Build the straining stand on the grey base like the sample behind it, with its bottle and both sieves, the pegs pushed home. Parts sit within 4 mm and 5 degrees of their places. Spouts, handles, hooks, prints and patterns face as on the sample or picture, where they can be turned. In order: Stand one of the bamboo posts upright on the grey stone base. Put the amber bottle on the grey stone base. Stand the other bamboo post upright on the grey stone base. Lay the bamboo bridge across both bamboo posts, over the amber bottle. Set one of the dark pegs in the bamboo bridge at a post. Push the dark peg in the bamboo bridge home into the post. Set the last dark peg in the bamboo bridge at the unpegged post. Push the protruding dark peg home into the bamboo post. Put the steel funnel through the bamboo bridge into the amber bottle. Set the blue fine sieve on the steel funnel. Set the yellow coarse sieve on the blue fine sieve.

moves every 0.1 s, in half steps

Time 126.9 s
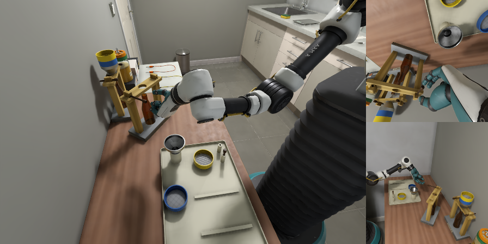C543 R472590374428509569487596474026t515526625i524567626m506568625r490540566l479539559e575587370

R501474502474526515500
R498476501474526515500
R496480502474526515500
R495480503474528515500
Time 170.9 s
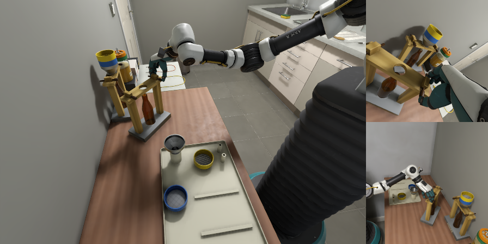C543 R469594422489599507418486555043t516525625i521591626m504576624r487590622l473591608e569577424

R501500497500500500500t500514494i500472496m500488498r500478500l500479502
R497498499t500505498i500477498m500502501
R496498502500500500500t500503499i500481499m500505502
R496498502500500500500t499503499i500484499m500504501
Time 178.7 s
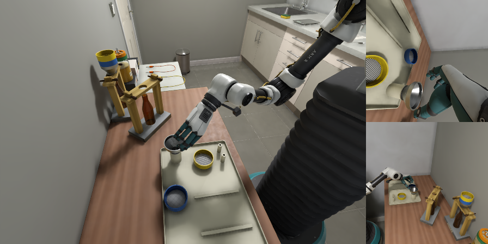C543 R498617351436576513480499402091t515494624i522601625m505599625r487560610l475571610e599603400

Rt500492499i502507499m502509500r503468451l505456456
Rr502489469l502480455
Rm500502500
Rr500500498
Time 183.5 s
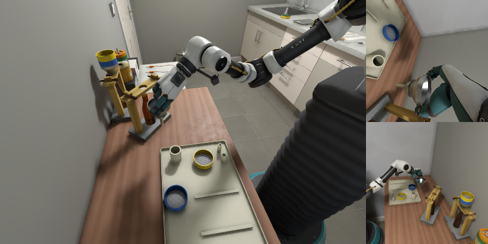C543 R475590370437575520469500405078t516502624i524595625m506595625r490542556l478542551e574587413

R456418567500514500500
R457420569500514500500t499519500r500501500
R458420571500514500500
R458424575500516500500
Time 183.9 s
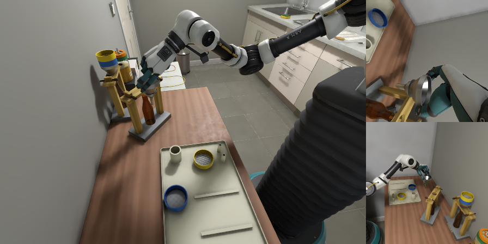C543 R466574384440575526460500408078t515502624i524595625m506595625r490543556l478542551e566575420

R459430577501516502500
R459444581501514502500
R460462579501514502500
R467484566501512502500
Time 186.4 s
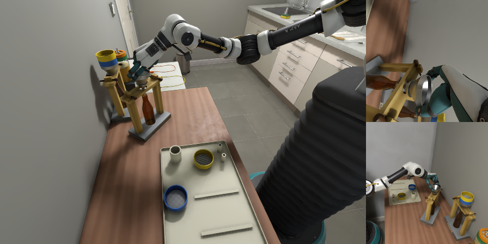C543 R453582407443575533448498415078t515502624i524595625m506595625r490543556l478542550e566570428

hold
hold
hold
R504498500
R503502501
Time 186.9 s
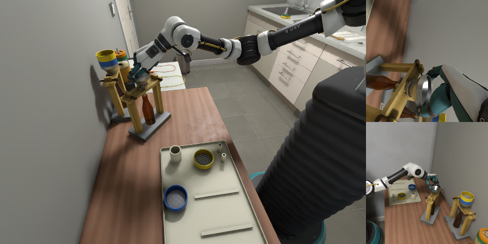C543 R453583407443575533448498415078t515502624i524595625m506595625r490543556l478542550e566570428

R503504501499500498500
R502506499
R504506498
R504506498
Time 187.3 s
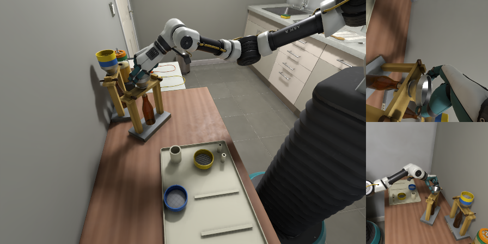C543 R453585407443576533448498415078t515502624i524595625m506595625r490543556l478542550e566570427

R504504498
R503504501
hold
hold
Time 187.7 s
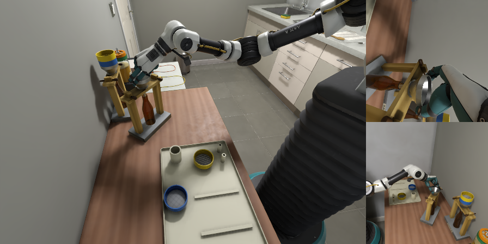C543 R453587408443576533448498415078t515502624i524595625m506595625r490543556l478542550e566571427

hold
Rt500509500i500495501m500495500
Rt501500500i500499500m500499500
Rt500498500i500502500m500502500
Rt500496500i500504500m500504500
Rt500489499i500510499m500511500r500499502l500499501
Rt500487499m500510500r500500504l501498505
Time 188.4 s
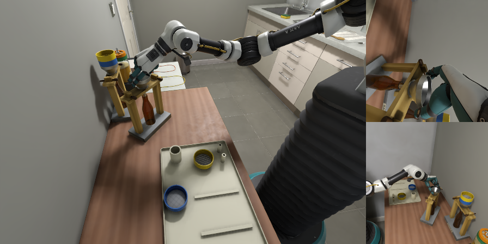C543 R453587408443576533448498415095t515494624i524604625m506603625r490543557l478541551e566571427

Rt500491499r500499505l500499504
Rm500501500r500497505l501498504
Rr500497504l500499504
Rr500498503l501499504
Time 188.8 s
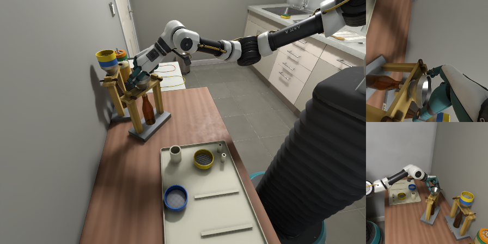C543 R453587408443576533448498415096t515487623i524606624m506606625r490540563l478539557e566571427

Rr500500502
Rr500500502
Rl500500501
Rr500500501
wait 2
R514482491
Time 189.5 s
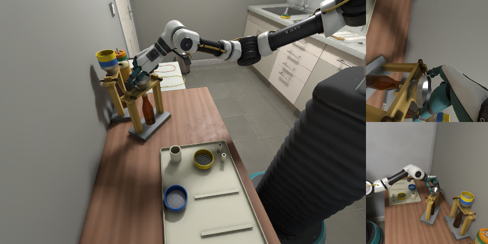C543 R453587408443576533448498415096t515487623i524606624m506606625r490540566l479539559e566571427

R529466482
R548460466504494498500
R561472451505488497500
R563500431506478495500
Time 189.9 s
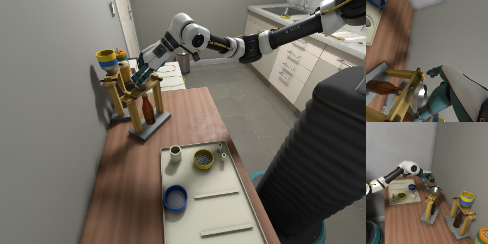C543 R462581400442575531453500412096t515487623i524606624m506606625r490540566l479539559e569570432

R558528415504470494500
R549550406502466495500
R542558405501466497500
R537562405499466498500
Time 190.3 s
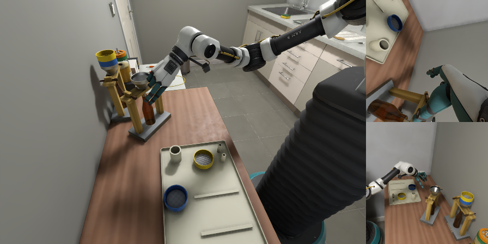C543 R471591382439577519474503404096t515487623i524606624m506606625r490540566l479539559e573578428

R536562403499466498500
R535562406499468498500
R536562408497468499500
R537562410497468499500
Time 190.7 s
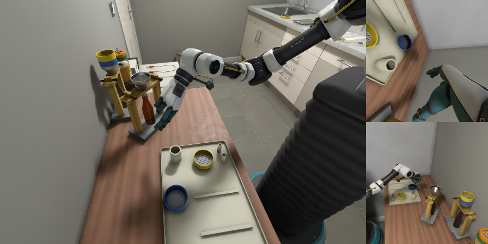C543 R478605363437577504496503400096t515487623i524606624m506606625r490540566l479539559e576587415

R539564409497468499500
R539562409498470501500
R539562409498470501500
R539562409496470502500
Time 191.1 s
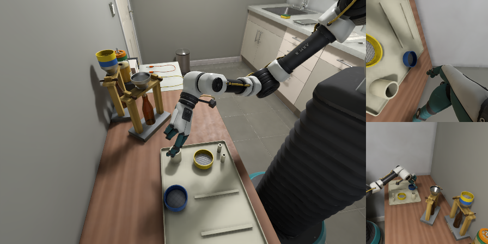C543 R485618344437577490517501402096t515487623i524606624m506606625r490540566l479539559e580594402

R542560410496470502500
R544560411498470501500
R543558413498470501500
R541556419498472501500
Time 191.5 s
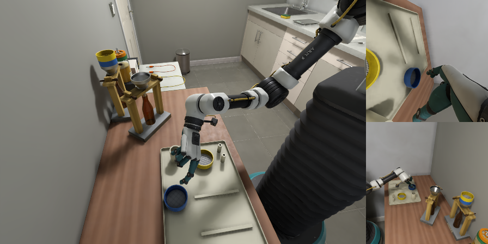C543 R493631325440576476537500407096t515488623i524606624m506606625r490540566l479539559e584597389

R537548428498476501500
R529534444498482501500
R522524461498488501500
R511510481
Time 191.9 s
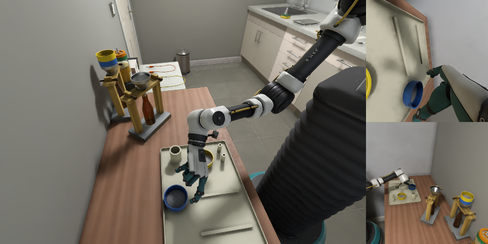C543 R498638315443576469547500412096t515488623i524606624m506606625r490540566l479539559e585597381

hold
R502496499500498500500
R503496501
hold
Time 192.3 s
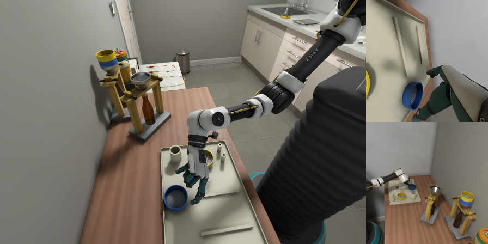C543 R498638315443576468548499413096t515488623i524606624m506606625r490540566l479539559e585597380

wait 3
R503498501
hold
hold
R502496499
hold
hold
R492510493501502502500
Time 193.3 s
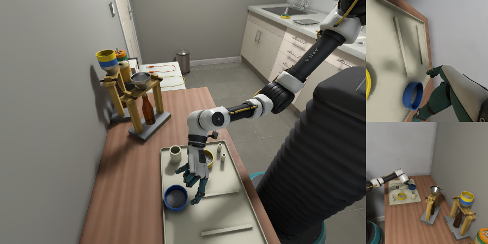C543 R498638315443576468548499413096t515488623i524606624m506606625r490540566l479539559e585597380

R482524486
R476534482
R474532483501500502500
R478528486
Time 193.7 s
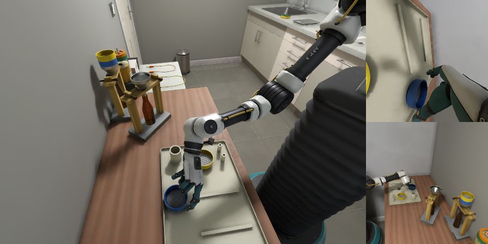C543 R494645312442576469548500412096t515488623i524606624m506606625r490540566l479539559e580593375

R481522489
R485518492
R489514492
R495506494
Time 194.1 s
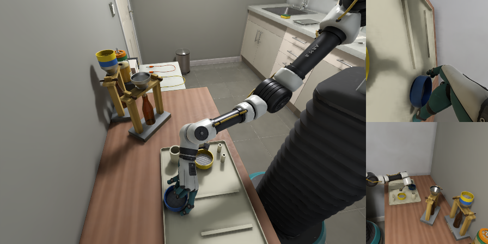C543 R490649310442575469548500412096t515488623i524606624m506606625r490540566l479539559e575588372

hold
hold
hold
R505496502t500505501i500495501m500495500
hold
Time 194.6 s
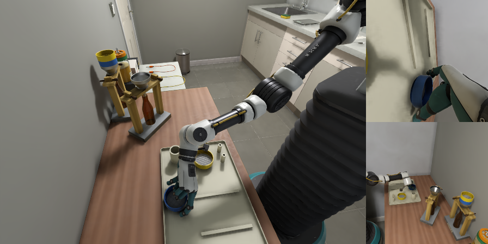C543 R490650310442575469548500412096t515489623i524604625m506605625r490540566l479539559e575588371

Ri500495500m500495500
Rt500506501i500500499m500495500
Rt500506500i500502498m500495500
Rt500506500i500504498m500495500
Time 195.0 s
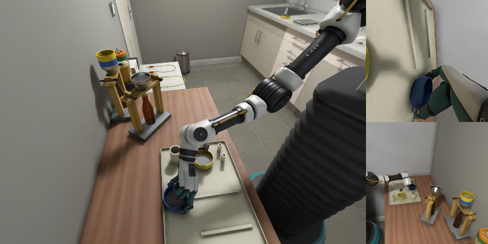C543 R490650310442575469548500412086t515496624i523595627m506598625r490540566l479539559e575588371

Rt500499500i500508498m500495500
R503496501m501495500
Rm501495500
Rm500495500
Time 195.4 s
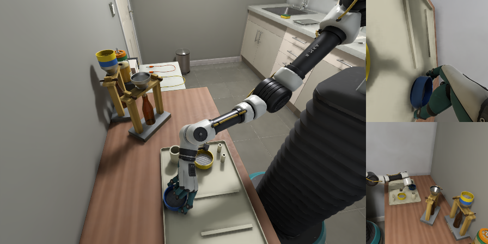C543 R490650310442575469548500412088t515495624i523603625m507592625r490540566l479539559e575588372

Rm500495500
Rt500502500m500499500
Rt501509502i500497501m500498500r500501499l500500499
Rt501515502i500494502m500495500r500500497l501500497
Rt500517502i500493502m500492499
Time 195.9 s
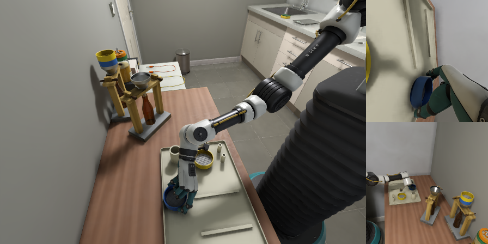C543 R490650310442575469548501412083t515498625i523600626m506591626r490540564l479539558e575588372

Rt500514501m500490499r500500497l501501497
Rt500512501m500489499r500500497l501501497
Ri500498500m500488499
R502496499497500499500r500500497l500500498
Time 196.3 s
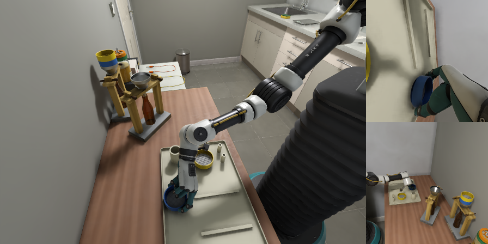C543 R490650310442575469548500412079t515500625i523595627m506592625r490540560l479540554e575588372

Rt500512501l500500498
R502496499500500500500r500501497l500500498
hold
hold
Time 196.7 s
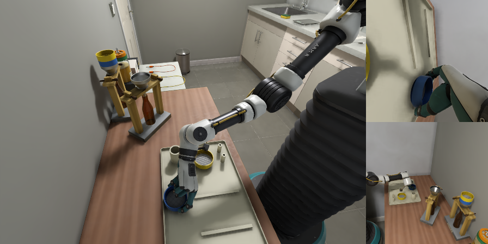C543 R490650310442575469548500412079t515500625i523595627m506592625r490541557l479540552e575588371

R503478501t499512501r499501499l500501499
R501458502
R493436514500502500500
R484426532500506500500r500501499l500501499
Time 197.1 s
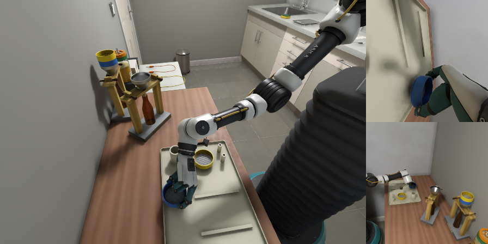C543 R489641312442575469547500412079t515500625i523595627m506592625r490541557l478541552e576589373

R473422555500510500500
R463420568500512500500
R457420578499514498500
R458420580499514498500
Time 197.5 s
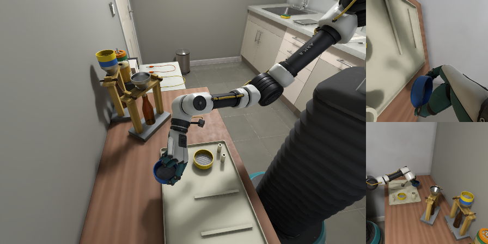C543 R481626326440576474539499408079t515500625i523595627m506592625r490542556l478542551e574589383

R460420579500514500500
R462418580501514502500
R464418579500516500500
R465418581500516500500
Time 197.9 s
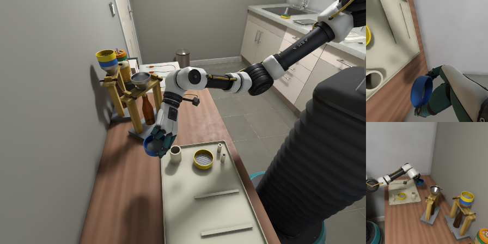C543 R473611342438576480529499404079t515500625i523595627m506592625r490542556l478542551e569585395

R467418580500516500500
R468418582500516500500
R469418581500516500500
R471418580501516502500
